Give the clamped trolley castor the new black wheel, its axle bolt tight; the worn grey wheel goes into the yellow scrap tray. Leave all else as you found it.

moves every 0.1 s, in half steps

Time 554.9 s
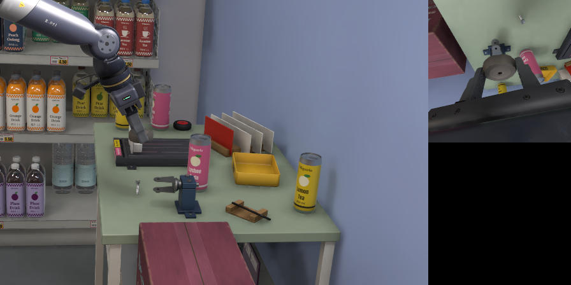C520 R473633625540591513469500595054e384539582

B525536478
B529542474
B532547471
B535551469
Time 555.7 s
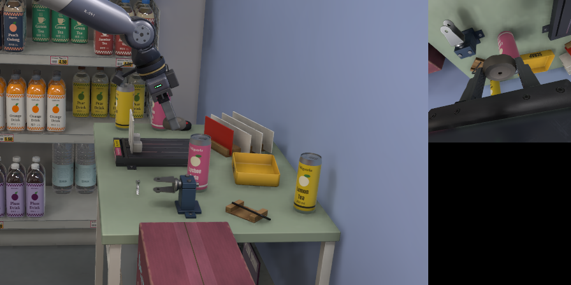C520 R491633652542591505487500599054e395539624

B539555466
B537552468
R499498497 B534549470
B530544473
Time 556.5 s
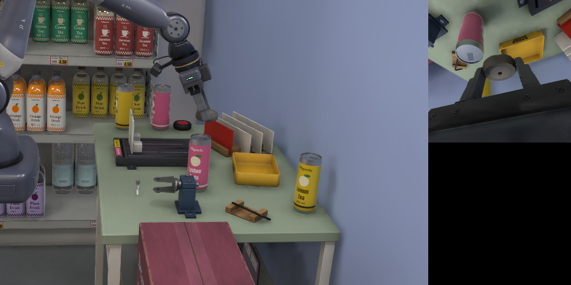C520 R509633671542591498502501600054e411539660

B506509494
hold
hold
hold
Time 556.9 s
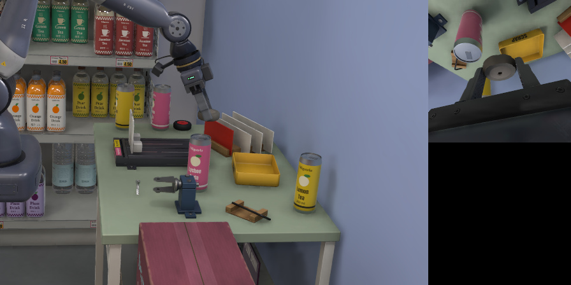C520 R509633671542591498503500600054e412539661

hold
hold
hold
R517510507500498500500
R537524515500494500500
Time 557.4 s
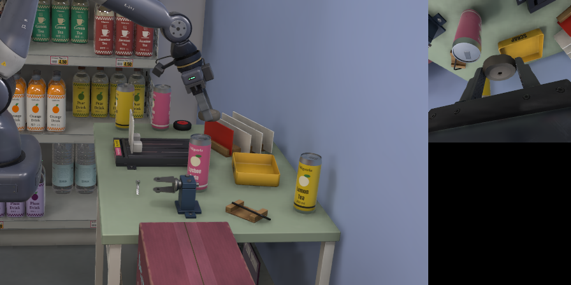C520 R511634672542591499502501600054e414540662

R561538526500490500500
R575544534500488500500
R582548537500488500500
R582550537501488498500
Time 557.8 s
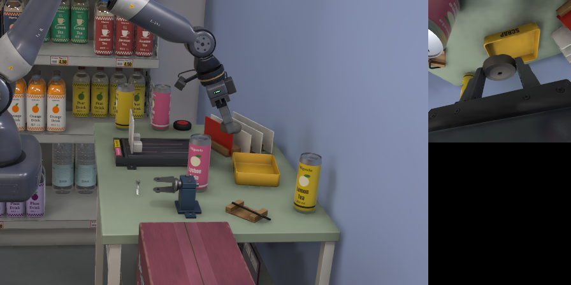C520 R526643679541591502494501600054e430549665

R580552536501486498500
R575558534501486498500
R560572527501488498500
R543582520501488498500
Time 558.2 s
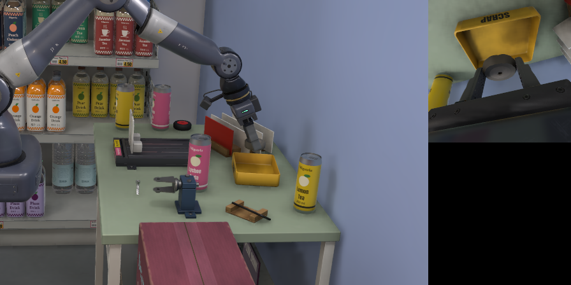C520 R542657686541591506484501599054e445563669

R522580509
R504568502
R496546498
R496528498500500500514
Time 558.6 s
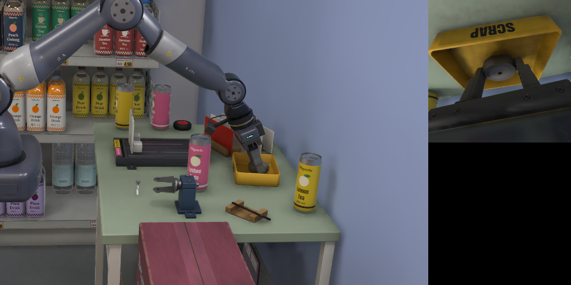C520 R546672688541591507481501598054e452572671

hold
hold
R498498499
hold
hold
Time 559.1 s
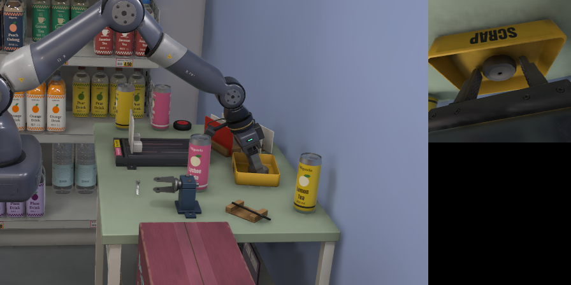C520 R545674688541591507481501598068e453573671

hold
hold
hold
R499496497
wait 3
R498476499
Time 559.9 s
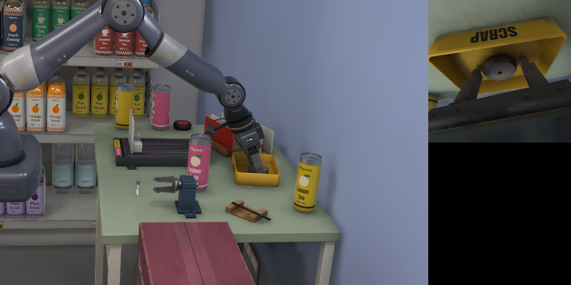C520 R545674687541591507481501598068e453573671

R497450501502500501503
R493424506504502502500
R488412514506504507500
R475414539507508514500
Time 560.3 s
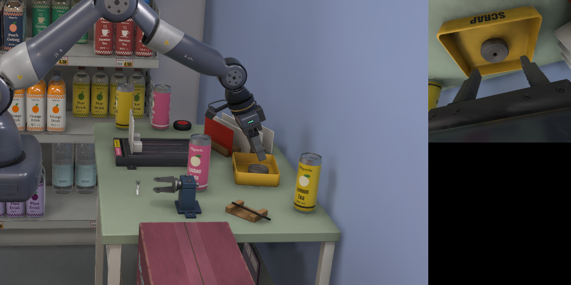C520 R544659689539591509483498598071e448566670

R461430562511512520500
R452448578510514522500
R449460581507514520500
R447470586506512518500
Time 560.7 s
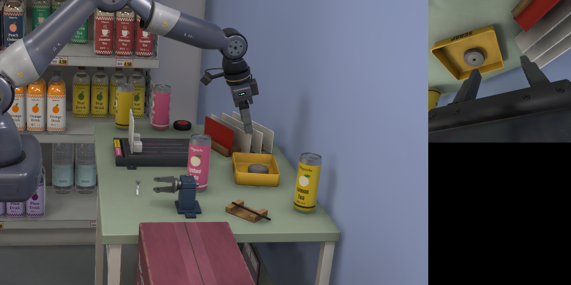C520 R535647705526596512493490599071e443562676

R447478586506510518500
R446484588504510517500
R445490590502510516500
R443496589502508516500
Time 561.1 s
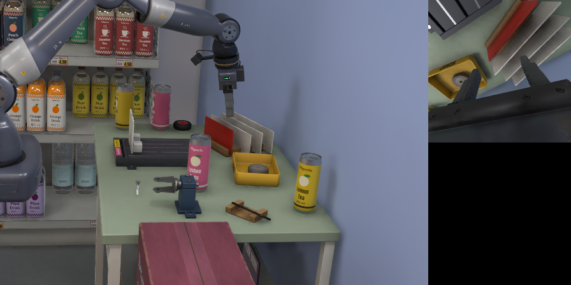C520 R523644724515598513503487599071e440562684

R444500587503508514500
R444506587500510515500
R443510589500510515500
R447516586498510514500
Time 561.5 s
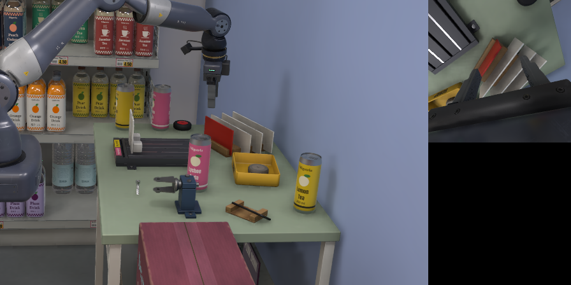C520 R511645744505599512511487599071e438566694

R446520583498510516500
R446528583497510518500
R447536580495510517500
R452550569492510518500
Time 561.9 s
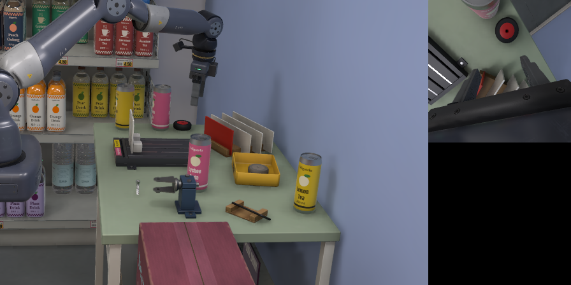C520 R500651763493599509520493598071e439576706

R456560558492510518500
R470556535495508513500
R482544516497504507500
R494522504
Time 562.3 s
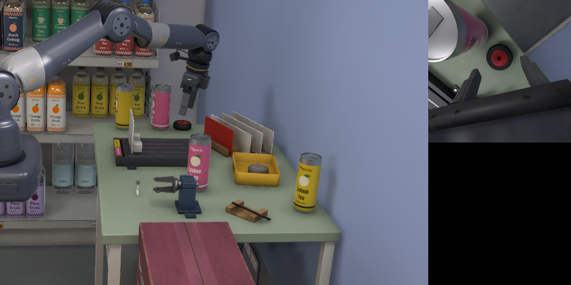C520 R493663772484599504526500596071e441589713

R498506499500500500500
hold
hold
R494514498
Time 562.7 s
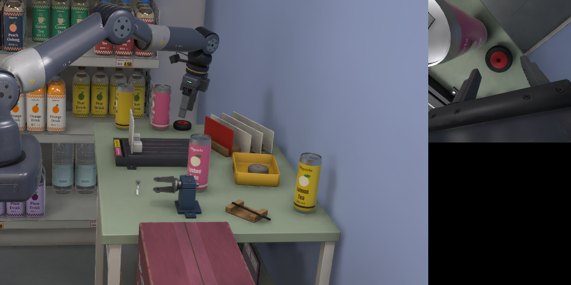C520 R493664772483599504526500596071e441590714

R493530497
R493538497500502500500
R492538499
R492534499
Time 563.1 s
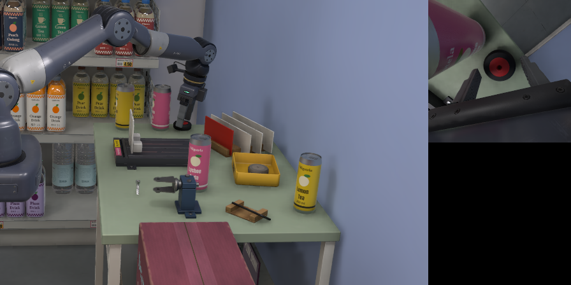C520 R491673772483599504527500596071e441592714

R494524500
R496512498
hold
hold
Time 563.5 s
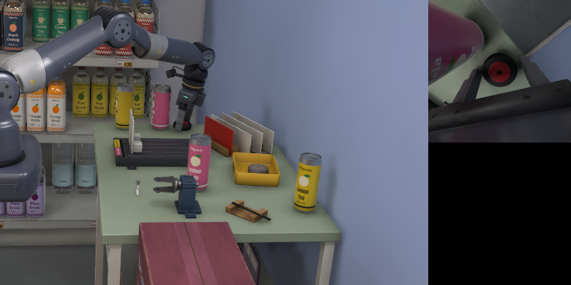C520 R491676772483599504527500596071e441593715

R499496497500500500460
R499496497500500500460
R499498497500500500460
R499498497500500500460
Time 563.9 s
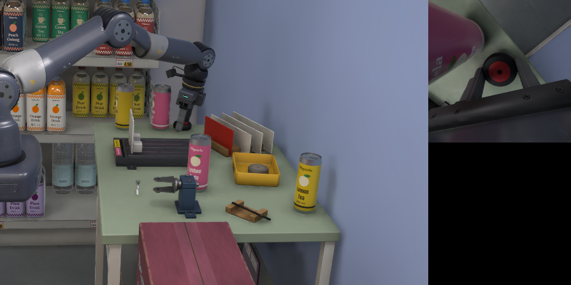C520 R491676772483599504527500596053e441593715

R499498497500500500490
R499498497500500500490
R499498497501500498490
hold
R499498497500500500500
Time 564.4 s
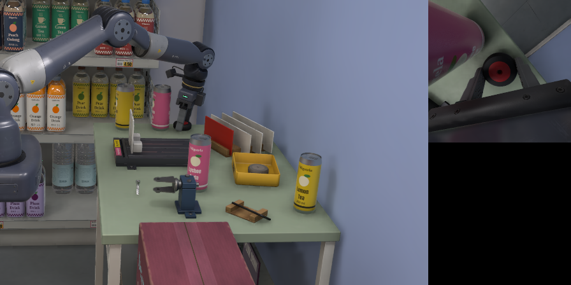C520 R491676772484599504527500596053e441592715

hold
hold
R498498499
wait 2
R502474494500502500500
R505452487500510500500
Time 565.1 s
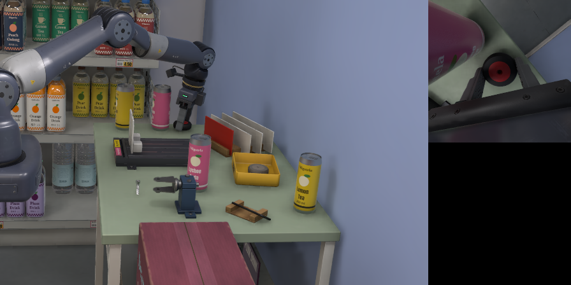C520 R491674772483599504528501596053e441592714

R511444468499532497500
R512452444497556497500
R506460422497566497500
R497466408496566498500
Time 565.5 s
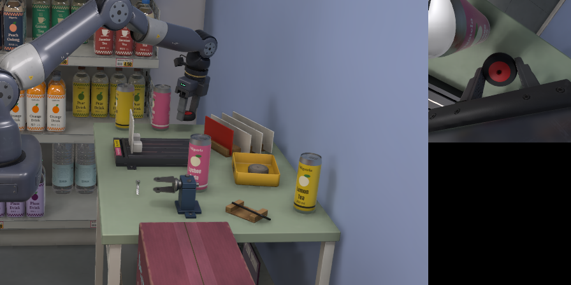C520 R494664761488599508559501580053e439577706

R491468398496564498500
R486472394496560498500
R481476390498556499500
R480480387498554499500
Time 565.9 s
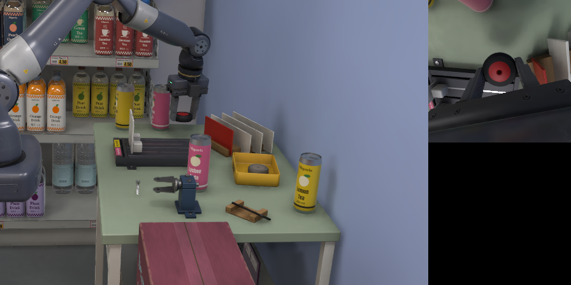C520 R491659739493599511589501546053e433560692

R479480389498550499500
R477482390498548499500
R475484390498546499500
R477486390498546499500
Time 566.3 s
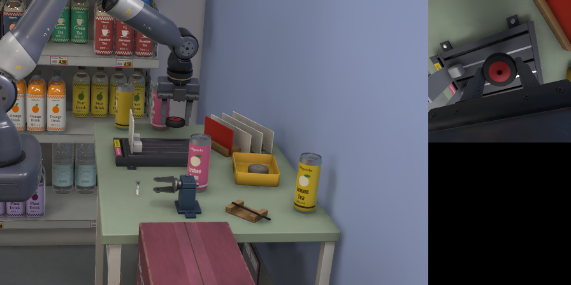C520 R487655715498599513600500510053e425549678

R476488392498544499500
R475490390498544499500
R475492390498546499500
R476492392498546499500
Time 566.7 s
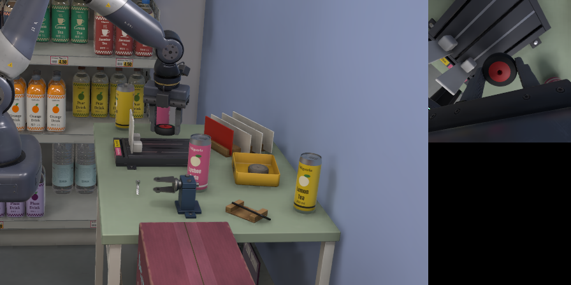C520 R482654691503599512597500475053e417542667

R476494392498544499500
R476496392501544498500
R477498390501548498500
R477500389498550499500
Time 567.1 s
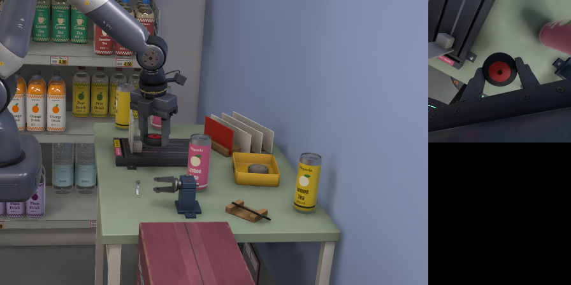C520 R477653667508599511583499444053e410538658

R477504389498552499500
R478506391501556498500
R481510395501560498500
R482516397501564498500
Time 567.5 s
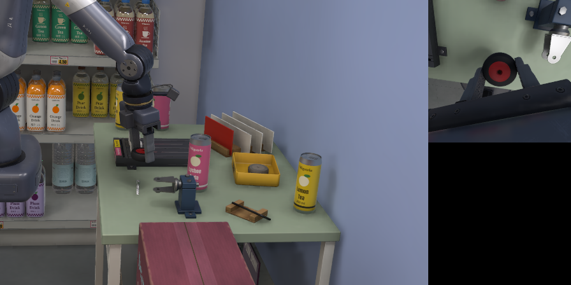C520 R472655643513599507552499414053e406537651

R490522409502566496500
R497528425500564496500
R503532447499550497500
R507532468501536498500
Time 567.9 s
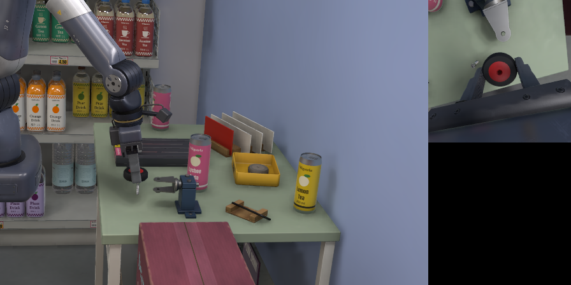C520 R471661627518598501509500400053e409539645

R506520485500518500500
R502506494500506500500
hold
hold
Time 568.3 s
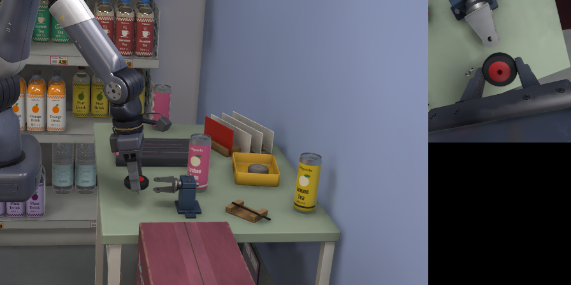C520 R471663625518598500500500400053e412540643

hold
hold
R501500503
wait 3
R512500496499502497500
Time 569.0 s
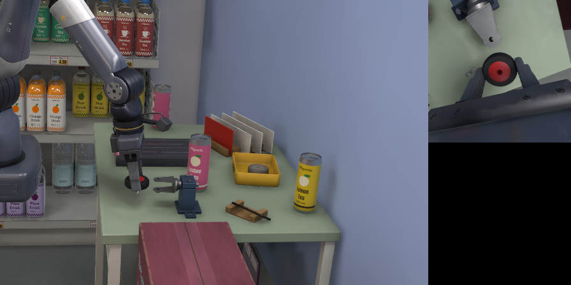C520 R472664625518598500501500400053e412540644

R524500495
R530500495
R531500498
R532500501
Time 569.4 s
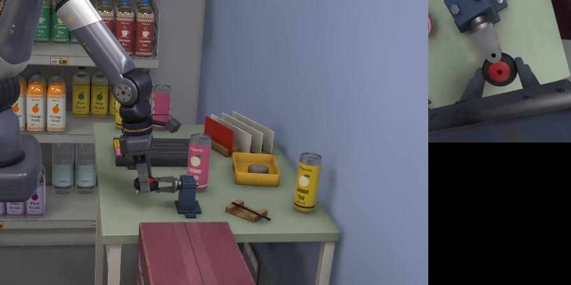C520 R478664625519598500500500400053e416542643

R532498501
R526498500
R518498499
R509500499
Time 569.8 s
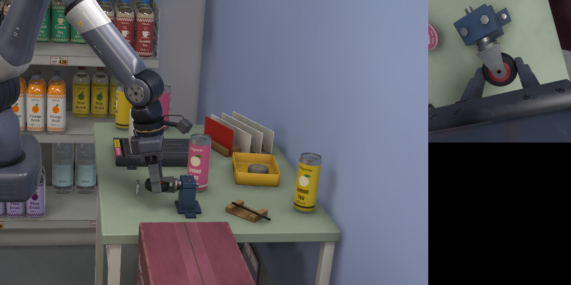C520 R484664625519598500500500400053e419543643

hold
hold
R500500500500500500517
hold
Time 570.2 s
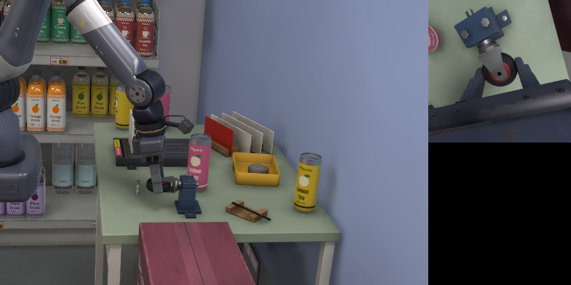C520 R484664625519598500500500400058e420543643

hold
R498498499
hold
hold
hold
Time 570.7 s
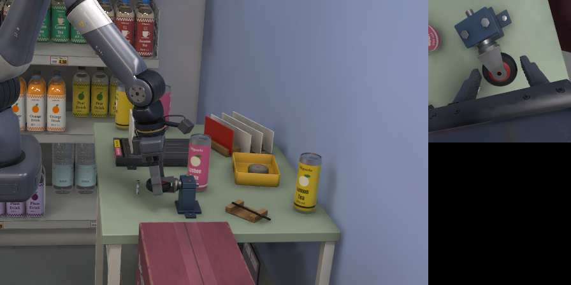C520 R484664625519598500500500400070e420543643

R496478500
R491458501500498500460
R488454502496480500460
R490464504492458499460
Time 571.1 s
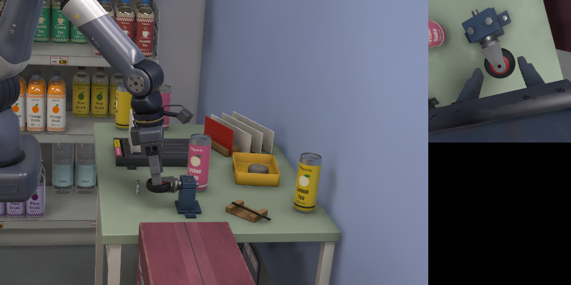C520 R483657625519598499506498400058e414541644

R491478507489444500466
R492490508488440502500
R491498511488436502500
R490500513488436502500
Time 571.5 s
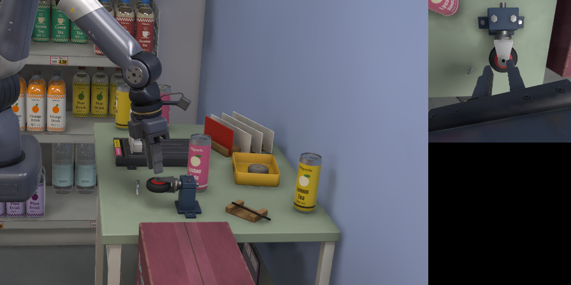C520 R481654627519598499548490413024e411539646

R490500513488436502500
R491500516490436504500
R489502517490436504500
R489504517490436502500
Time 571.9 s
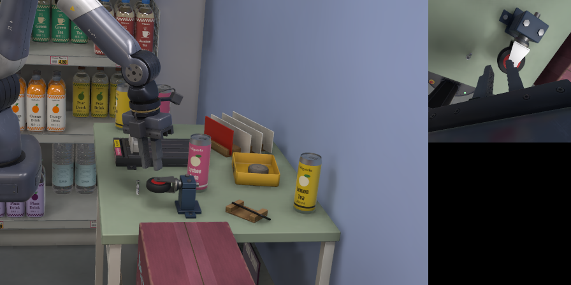C520 R479654630516599499583486447024e410539647

R489506517492436503500
R488508519491436505500
R488508519491434505500
R488508519493434506500
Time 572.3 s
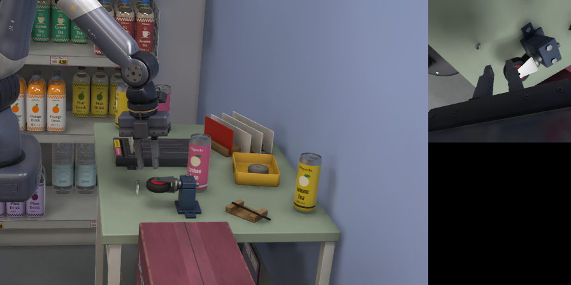C520 R476656634513599499599487493024e410539649

R488510519493436506500
R488510519494436504500
R489510517494436504500
R489510517496436505500
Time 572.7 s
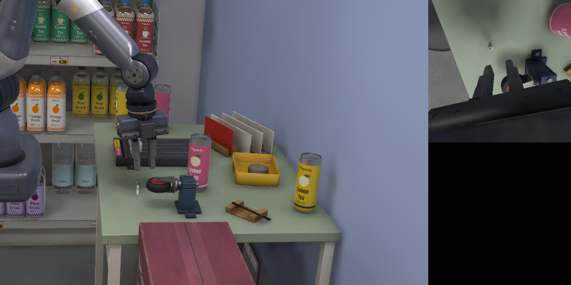C520 R474658638510600500591491541024e412539650

R489510515496436505500
R490512513496436505500
R492512514496436505500
R491512511498434506500
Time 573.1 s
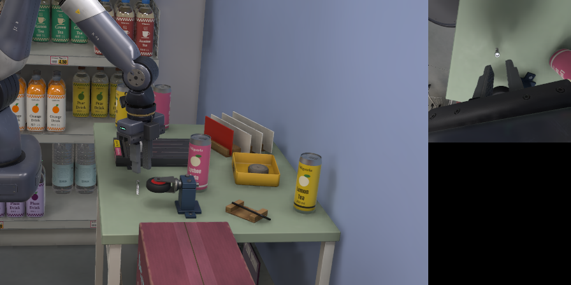C520 R472661641506600500561496579024e413540651

R492512510498436506500
R493512506498440506500
R496512505498452504500
R497510503498466504500
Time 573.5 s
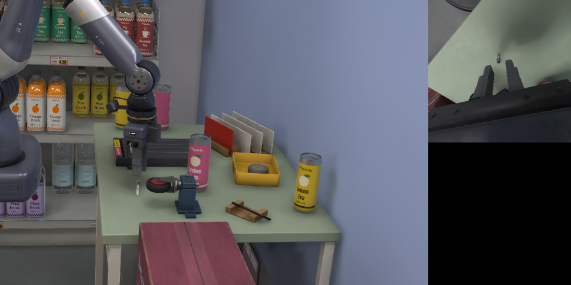C520 R471664643502600500523500597024e416541651

R497506501499482502500
hold
R500500500
hold
R500500500
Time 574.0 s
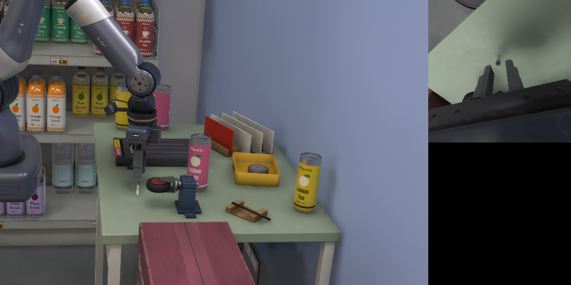C520 R471665643501600499515500599024e417541651

R499510497
R497522497
R497524497
R498518499
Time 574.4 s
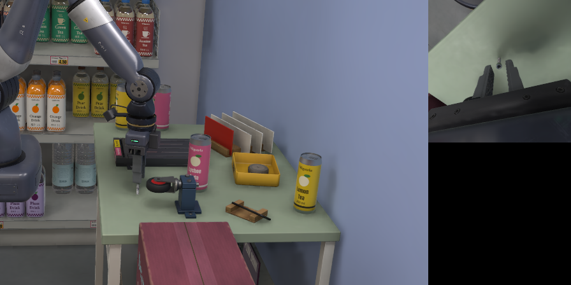C520 R471669643501600499515500599024e420543650

R498510499
hold
hold
R498498499502500501476
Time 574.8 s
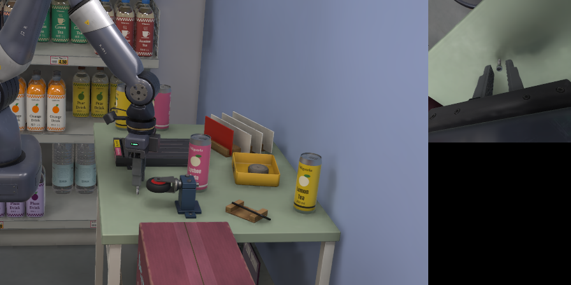C520 R471670643501600499515500599024e421543650

hold
hold
hold
hold
hold
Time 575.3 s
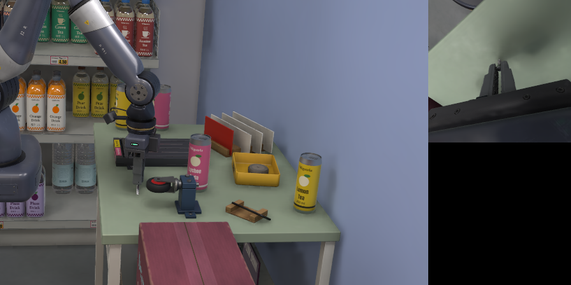C520 R470670643501600500515500599008e421543650

R500478500500494500500
R502456496500486500500
R508440486498466499500
R517436475500446500500
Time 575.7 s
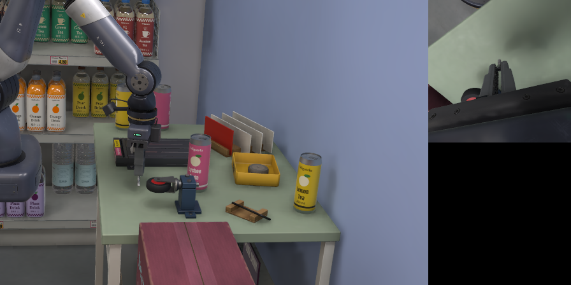C520 R471662642501600500502500600008e415540651

R526432463500436500500
R532430455500434500500
R533438451500434500500
R533452451500434500500
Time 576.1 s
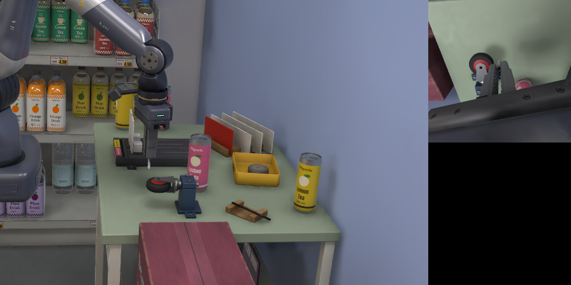C520 R478647633501600500455500589008e411539648

R529474458498436499500
R524496464498438499500
R516516478500452500500
R509528489500468500500
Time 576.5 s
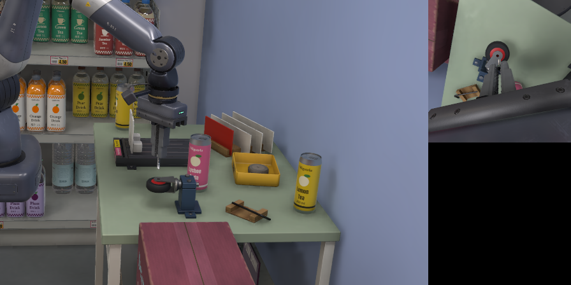C520 R483646625500600500421500562008e415541645

R502520496498486499500
hold
R498498499500500500500
hold
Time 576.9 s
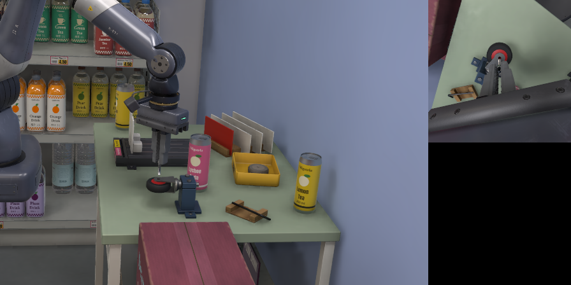C520 R483648625500600499418501557008e417542645

hold
R500500500
R499504502
R499508502499500502500
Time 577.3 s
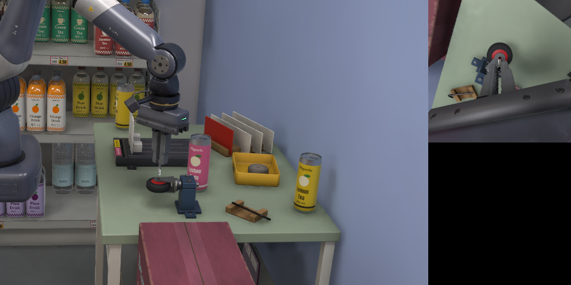C520 R483649625500600499418501557008e417542645

R498510499
R498510499
R498510499
R500510500
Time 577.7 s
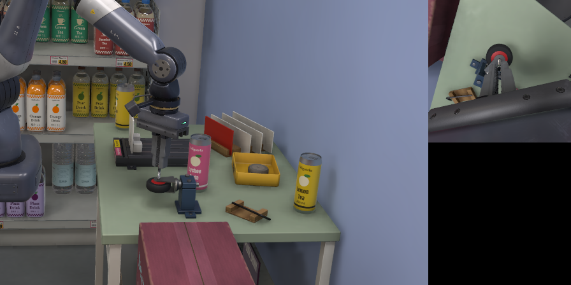C520 R483651625499600499418500557008e418543645

R500510500
R498510499
R498510499
R498510499
